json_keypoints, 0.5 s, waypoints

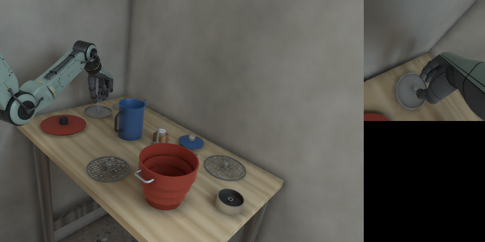R 675 142 78, 0 -1 -100, 97 23 -1, 30, tips 20 32 148, 31 81 150, 8 81 150, -14 49 80. Base. Camera -172 -747 589, 79 43 -43, 53 -84 14
{"arm": {"points": [675.6, 143.0, 197.8, 650.8, 136.1, 77.9, 699.4, 147.7, 77.6], "thumb": [19.6, 31.7, 148.4], "index": [30.9, 80.8, 149.6], "middle": [8.1, 80.8, 149.6], "ring": [-13.6, 48.7, 79.6]}, "base": [0.0, 0.0, 0.000]}

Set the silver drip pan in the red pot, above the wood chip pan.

{"arm": {"points": [675.7, 142.9, 161.6, 651.5, 136.4, 41.6, 700.4, 148.0, 41.7], "thumb": [19.7, 31.3, 148.4], "index": [30.9, 81.0, 149.6], "ring": [-13.5, 48.6, 79.4]}}
